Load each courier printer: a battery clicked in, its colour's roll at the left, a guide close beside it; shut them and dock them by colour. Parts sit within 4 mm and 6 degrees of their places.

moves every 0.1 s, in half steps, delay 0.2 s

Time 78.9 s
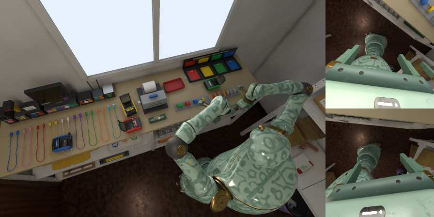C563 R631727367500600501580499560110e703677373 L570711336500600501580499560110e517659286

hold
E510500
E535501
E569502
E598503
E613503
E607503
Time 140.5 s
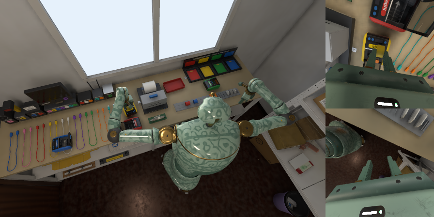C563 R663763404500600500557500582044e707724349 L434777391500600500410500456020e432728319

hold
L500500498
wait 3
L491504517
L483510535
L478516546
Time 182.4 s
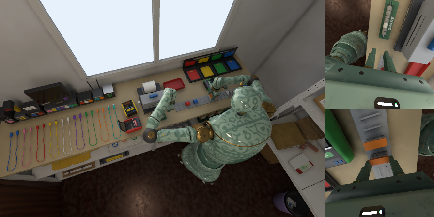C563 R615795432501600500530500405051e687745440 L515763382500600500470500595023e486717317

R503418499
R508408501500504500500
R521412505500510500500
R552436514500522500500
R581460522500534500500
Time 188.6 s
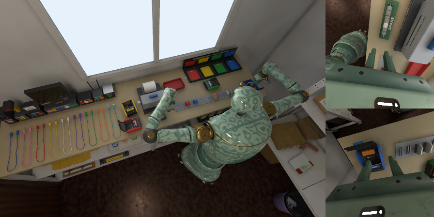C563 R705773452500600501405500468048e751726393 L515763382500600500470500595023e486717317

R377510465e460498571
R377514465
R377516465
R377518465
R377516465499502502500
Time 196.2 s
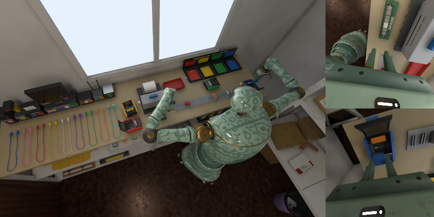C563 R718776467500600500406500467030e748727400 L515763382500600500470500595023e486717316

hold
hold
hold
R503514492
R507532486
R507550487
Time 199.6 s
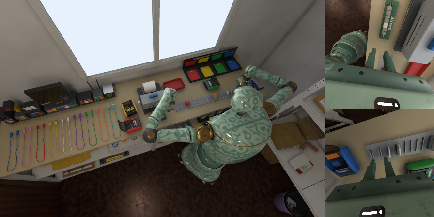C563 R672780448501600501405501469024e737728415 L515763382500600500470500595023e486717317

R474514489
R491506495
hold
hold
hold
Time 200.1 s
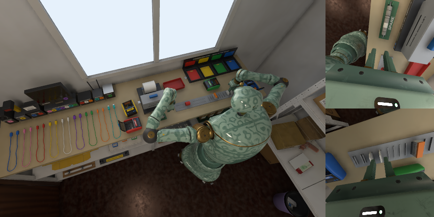C563 R659784443501600500405500470024e729730423 L515763382500600500470500595023e486717317

hold
R497516508
R495532515
R495542513
R497538508502502501500
R499526502
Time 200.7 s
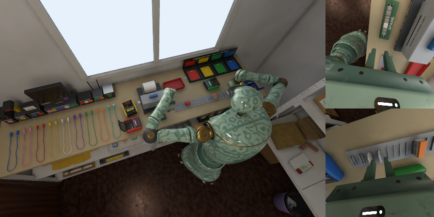C563 R658788444500600500405500470024e728732424 L515763382500600500470500595023e486717316

R500512500
hold
hold
R501500498500500500476
hold
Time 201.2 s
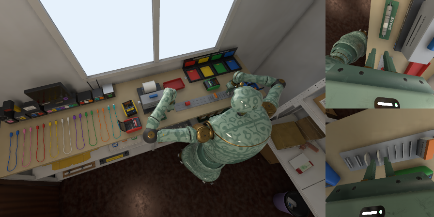C563 R657794446500600500404500470024e727735424 L515763382500600500470500595023e486717316

hold
hold
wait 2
R500484500
R500468500
R501442498
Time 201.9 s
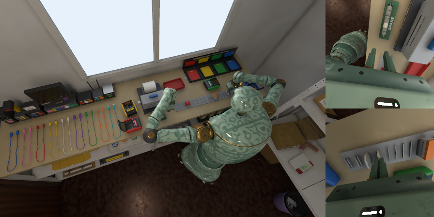C563 R657794445500600500405500470003e727735424 L515763382500600500470500595023e486717316

R503420499
R508408501
R519408507
R547424516498498499500
R576444524
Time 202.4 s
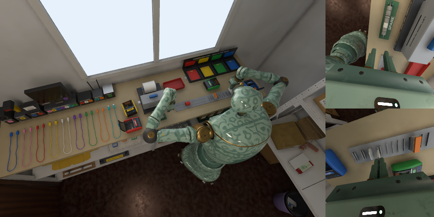C563 R658777446500600501404500470003e728728424 L515763382500600500470500595023e486717316

R597456532500498500500
R605460534
R610466536501498498500
R611472539501498498500
R613486540
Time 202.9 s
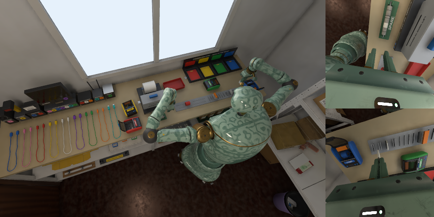C563 R678761453499600500405499469003e738723414 L515763382500600500470500595023e486717316

R610500536501498498500
R593522530
R570542524
R549564517
R532576511
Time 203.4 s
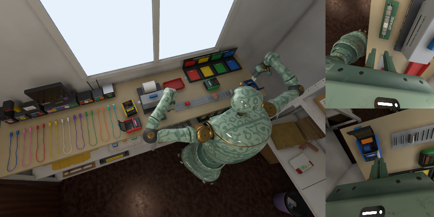C563 R707760462499600500405499467003e745725404 L515763382500600500470500595023e486717316

R519562507
R509538503
R504516499
R503504499
hold
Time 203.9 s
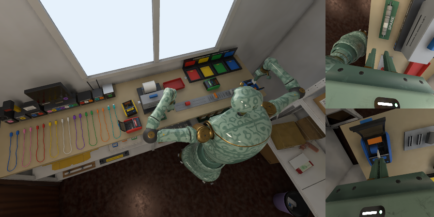C563 R715775465500600500406500467003e747727400 L515763382500600500470500595023e486717316

R500500500
hold
hold
R503518491500498500500
R506536483
R505546487
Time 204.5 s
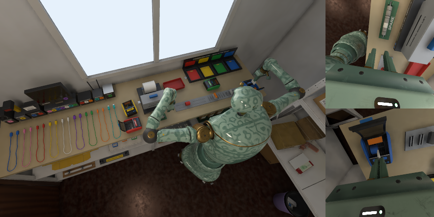C563 R715776465500600500406500467003e747727400 L515763382500600500470500595023e486717316

R501546496
R502534501
R502522501
R503522499
R501528498
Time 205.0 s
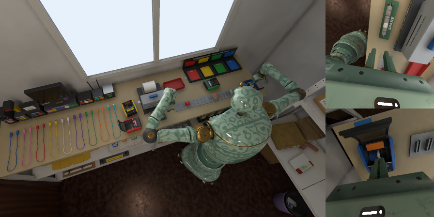C563 R716787463500600500406500466003e749728398 L515763382500600500470500595023e486717316

R500522500
hold
hold
hold
R501512498
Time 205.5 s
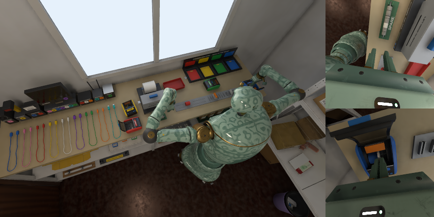C563 R716791463500600500406500466003e748728398 L515763382500600500470500595023e486717316

R501520498
R500518500
R500510500499500502510
R500504500500500500509
R500502500
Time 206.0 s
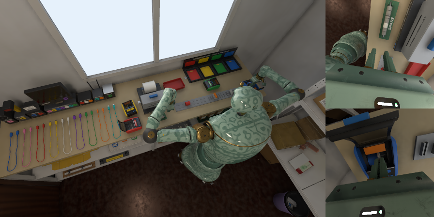C563 R716794463500600500406500466005e748729398 L515763382500600500470500595023e486717316

R500502500500500500500
R500500500
R500490500
R501474498
R499448496
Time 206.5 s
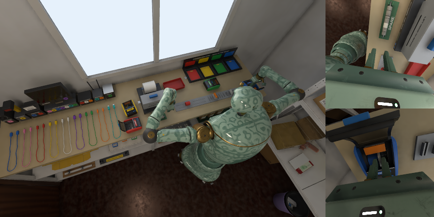C563 R717794463500600500406500466012e748729398 L515763382500600500470500595023e486717316

R502430494500500500532
R508422490
R509422486
R507442487
R505466493
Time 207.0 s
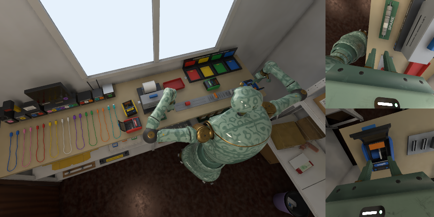C563 R718778462500600500406500467044e749727396 L515763382500600500470500595023e486717316

R503486497
hold
hold
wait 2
R507498479
R516496455
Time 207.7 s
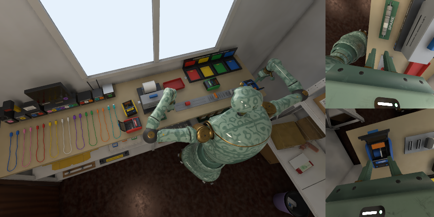C563 R718772460500600500406500467044e750726395 L515763382500600500470500595023e486717316

R528496427
R534498410
R528504419
R520514441
R510532472
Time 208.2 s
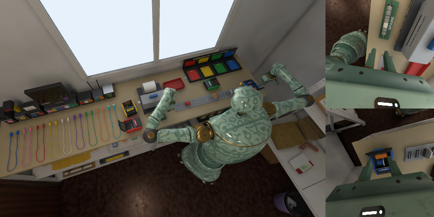C563 R724771447500600500406500467044e754724380 L515763382500600500470500595023e486717316

R501544498e500510500
R490532528e498516531
R482514553500502500500
R477504566
R476506570
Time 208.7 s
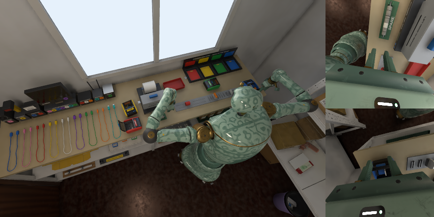C563 R725779442500600500406500467044e755724375 L515763382500600500470500595023e486717316

R476518568
R478530562
R482538553
R486542542
R491538525
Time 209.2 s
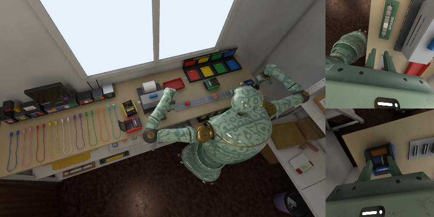C563 R719783459500600499405500467044e750726394 L515763382500600500470500595023e486717316

R498534512
R501526504
R501500503
R502500501
R500500500
